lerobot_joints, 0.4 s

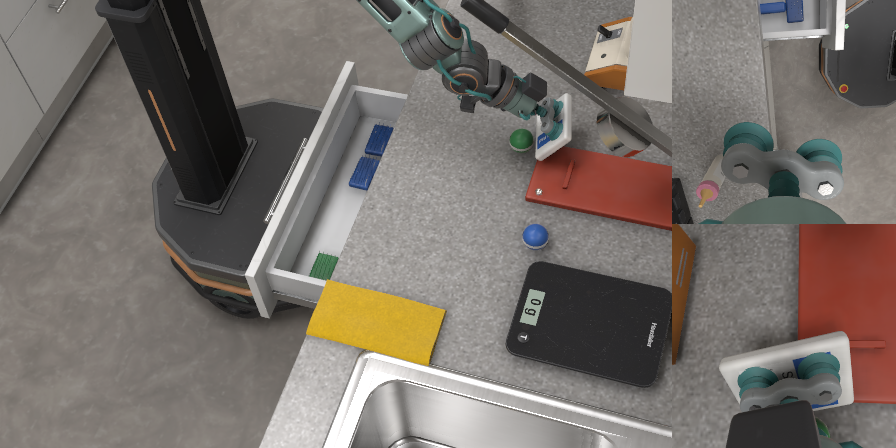R joints 107 -6 -18 66 -21 11 1, 801 -237 70, 74 16 -65, 23 -97 2, 0. L joints 141 -6 51 93 37 -48 88, 485 -43 253, -1 -4 -100, -95 31 -1, 40. Torso joints 751. Camera 1029 -1354 1407, -31 50 -81, 93 34 -14
{"right_j1.pos": 106.9, "right_j2.pos": -5.6, "right_j3.pos": -17.7, "right_j4.pos": 66.5, "right_j5.pos": -21.1, "right_j6.pos": 10.7, "right_j7.pos": 1.1, "right_grip.pos": 0, "left_j1.pos": 140.7, "left_j2.pos": -6.3, "left_j3.pos": 50.9, "left_j4.pos": 92.9, "left_j5.pos": 37.3, "left_j6.pos": -47.9, "left_j7.pos": 87.5, "left_grip.pos": 100, "t1.pos": 751.5}

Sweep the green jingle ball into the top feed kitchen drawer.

{"right_j1.pos": 109.5, "right_j2.pos": -6.0, "right_j3.pos": -18.1, "right_j4.pos": 73.5, "right_j5.pos": -22.3, "right_j6.pos": 14.7, "right_j7.pos": -0.7, "right_grip.pos": 0, "left_j1.pos": 140.8, "left_j2.pos": -6.2, "left_j3.pos": 50.9, "left_j4.pos": 93.0, "left_j5.pos": 37.3, "left_j6.pos": -47.9, "left_j7.pos": 87.6, "left_grip.pos": 100, "t1.pos": 751.5}
